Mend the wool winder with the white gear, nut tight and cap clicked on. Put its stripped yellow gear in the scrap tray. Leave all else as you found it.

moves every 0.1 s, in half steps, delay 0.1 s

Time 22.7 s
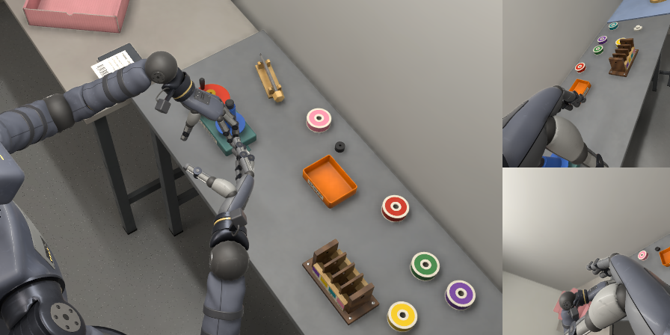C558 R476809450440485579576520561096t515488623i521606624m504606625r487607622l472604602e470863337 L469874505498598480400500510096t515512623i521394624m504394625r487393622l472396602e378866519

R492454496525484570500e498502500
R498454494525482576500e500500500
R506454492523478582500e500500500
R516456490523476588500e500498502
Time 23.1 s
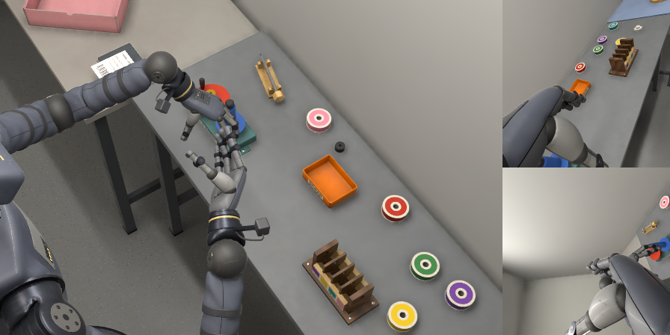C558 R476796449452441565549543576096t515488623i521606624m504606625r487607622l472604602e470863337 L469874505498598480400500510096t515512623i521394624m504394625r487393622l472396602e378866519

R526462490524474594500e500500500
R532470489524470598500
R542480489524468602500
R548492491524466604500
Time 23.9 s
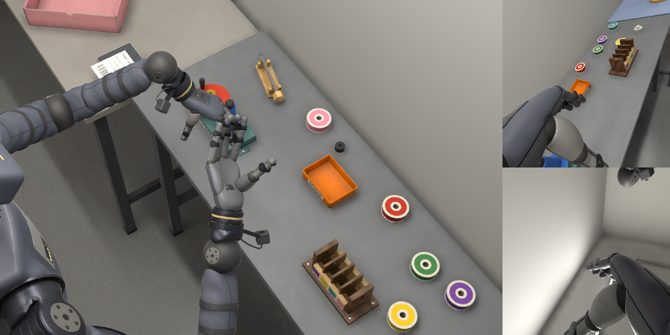C558 R499790444558427535450501587096t515488623i521606624m504606625r487607622l472604602e470863338 L469873505498598480400500510096t515512623i521394624m504394625r487393622l472396602e378866519

R552554503532468611500e500498498
R546564505534472609500e500500500
R540574507536476609500e500500500
R534580507536480607500e502498500
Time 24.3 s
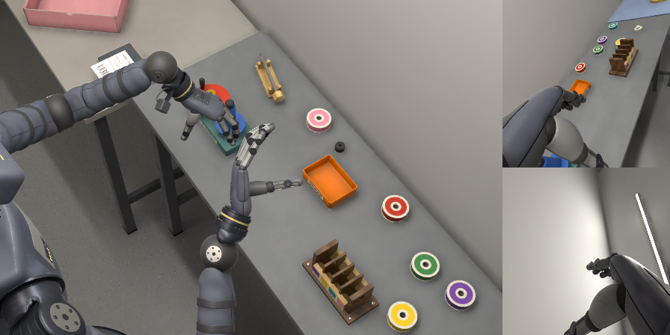C558 R511805445589483541458439567096t515488623i521606624m504606625r487607622l472604602e471862337 L469874505498598480400500510096t515512623i521394624m504394625r487393622l472396602e378866519

R526584506536486603500e502498500
R518586504536492601500e502498500
R510586502534498597500e502498500
R504584500533502591500e502496500
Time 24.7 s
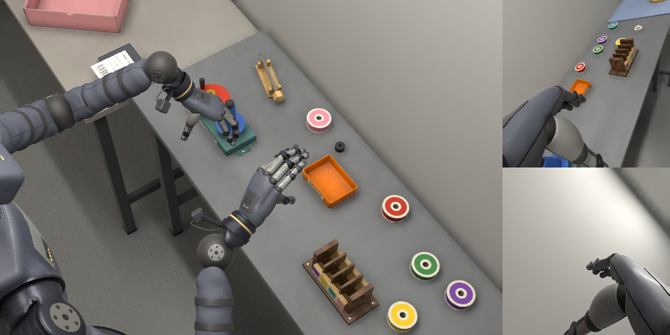C558 R516826447576538553515411542096t515488623i521606624m504606625r487607622l472604602e471862337 L469874505498598480400500510096t515512623i521394624m504394625r487393622l472396602e378866519

R498582498531508585500e502498500
R494580496527512580500e502498502
R490576494525516574500e502498502
R488570492521518566500e502498502
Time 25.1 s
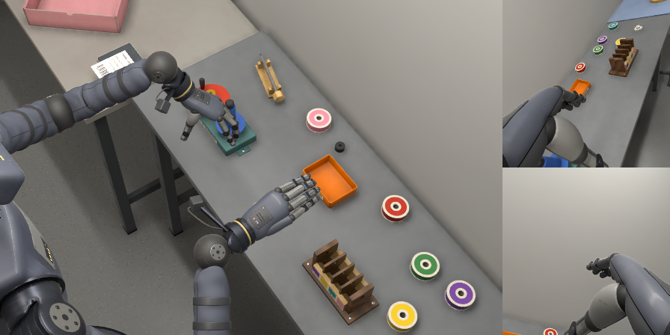C558 R514848447543566561575436517096t515488623i521606624m504606625r487607622l472604602e471862337 L469873505498598480400500510096t515512623i521394624m504394625r487393622l472396602e378866519

R486566490517520560500e500500502
R484560488515522554500e502498502
R482554486511522548500e502498500
R484546486509520542500e502498500
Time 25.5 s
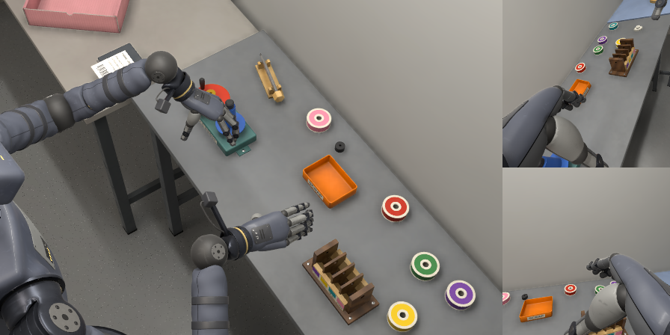C558 R510860444525572565595468499096t515488623i521606624m504606625r487607622l472604602e471862337 L469874505498598480400500510096t515512623i521394624m504394625r487393622l472396602e378866519

R484540488507518536500e502498500
R486532488504516528500e500500502
R490526490502514522500e502498502
R492520492502510516500e502498500
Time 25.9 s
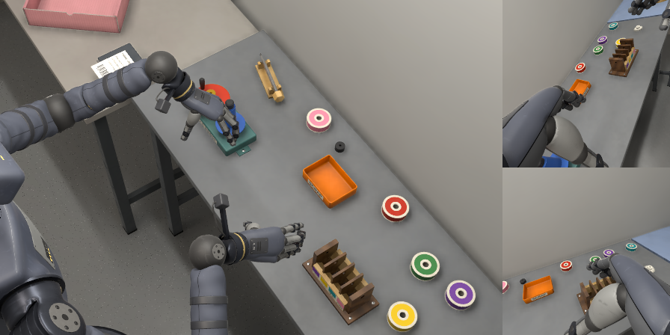C558 R506869441515574566599495484096t515488623i521606624m504606625r487607622l472604602e471862337 L469873505498598480400500510096t515512623i521394624m504394625r487393622l472396602e378866519

R494512494502506510500
R496506498500504506500
R498502500
hold
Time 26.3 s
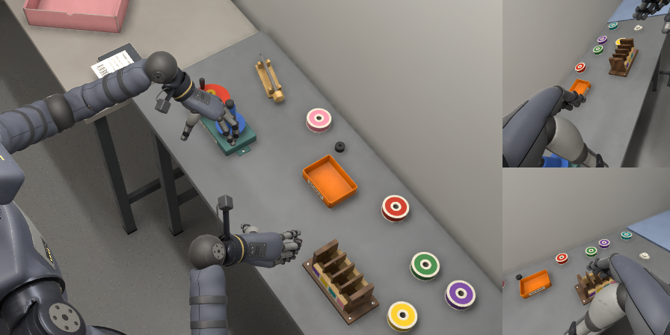C558 R505871441513574565598500480096t515488623i521606624m504606625r487607622l472604602e471862337 L469873505498598480400500510096t515512623i521394624m504394625r487393622l472396602e378866519

hold
B502500501
B509500508
B521500520
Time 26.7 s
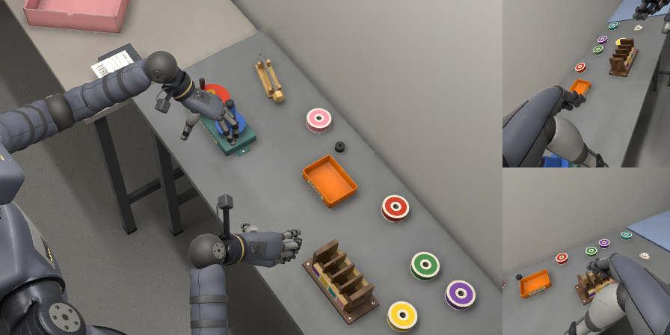C558 R506871441513574565598500480096t515488623i521606624m504606625r487607622l472604602e471862338 L469873506498598480400500509096t515512623i521394624m504394625r487393622l472396602e378866519

L504504506 B534501533
R508506510 B546502544
R506506512 B554503551
L502504506 B559503554
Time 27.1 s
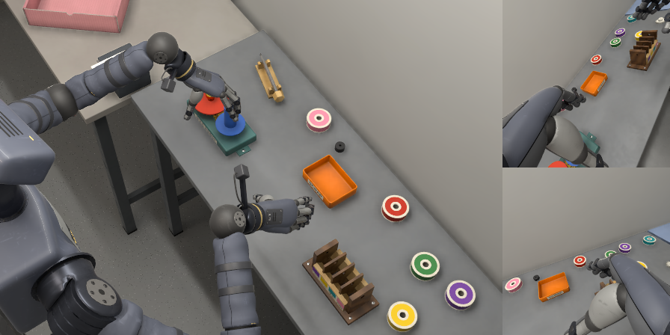C558 R516871471504574567600500494096t515488623i521606624m504606625r487607622l472604602e496862364 L471873530501598481400500496096t515512623i521394624m504394625r487393622l472396602e379866531

L496500502 B560503555
B559503554
B555503551
B548502544
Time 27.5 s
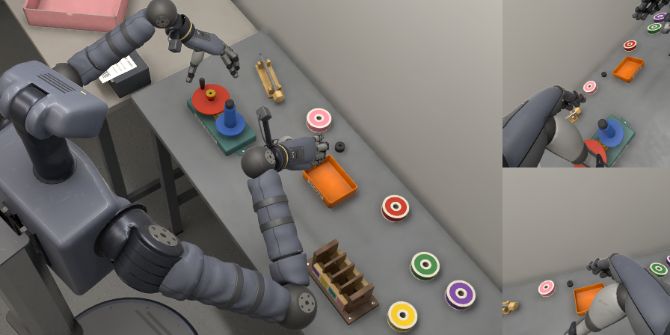C558 R523871506494575566600500509096t515488623i521606624m504606625r487607622l472604602e516862393 L470874558504598481402500481096t515512623i521394624m504394625r487393622l472396602e378866543

B537502535
B525501524
R496494490 L496494490 B512501510
L498494490
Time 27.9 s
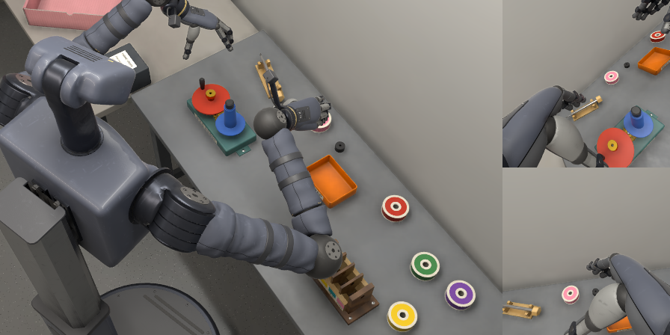C558 R525872530488575565598500518096t515488623i521606624m504606625r487607622l472604602e531862421 L467874576505598480404500472096t515512623i521394624m504394625r487393622l472396602e377866554

hold
hold
R500500502
hold
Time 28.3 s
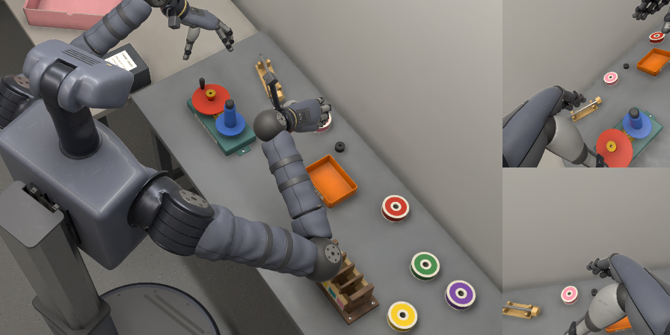C558 R525871528488574566598500518096t515488623i521606624m504606625r487607622l472604602e531862420 L467873574505598481404500472096t515512623i521394624m504394625r487393622l472396602e377866554

hold
hold
L500498496
hold
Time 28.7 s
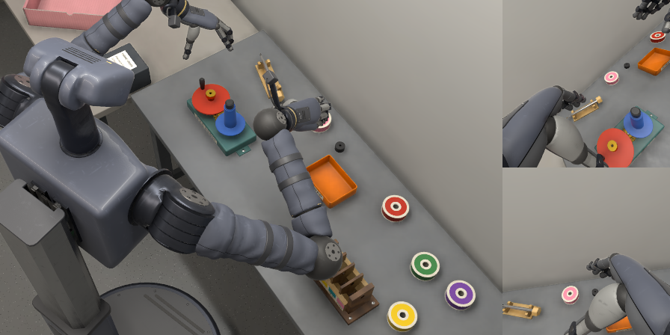C558 R524871528488574566598500518096t515488623i521606624m504606625r487607622l472604602e531862420 L467873575505598481404500472096t515512623i521394624m504394625r487393622l472396602e377866554

B500500500
hold
Li501500500r500513502l500503502
Li502500500m501500500r500540494l502524507
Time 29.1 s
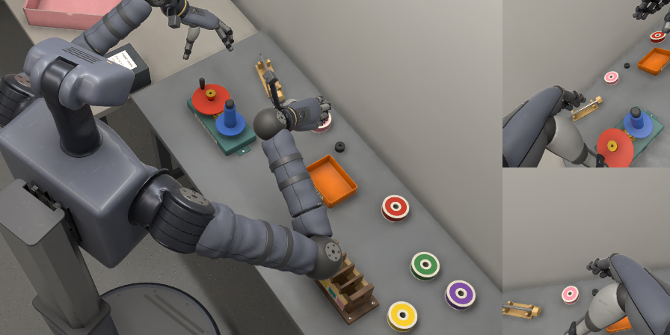C558 R524871529488575566598500518096t515488623i521606624m504606625r487607622l472604602e531862420 L467874575505598481404500472096t515512623i521394624m504394625r487394622l472396602e377866554

Li502500500m502500500r502560468l506556494
Lm502500500r503549450l507560465
Lr503522455l504535454
Ll501507469
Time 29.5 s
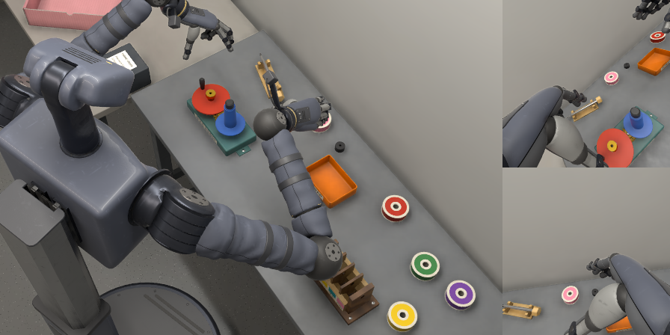C558 R524871528488575566598500518096t515488623i521606624m504606625r487607622l472604602e531862420 L467874575505598481404500472096t515512623i523394624m506394625r490460575l479463574e377866554

Ll500499487
Lr500500498
Rm500497500 Lr500500499l500499497
Ri498500500m500480498r500487501l500497502 Ll501500498
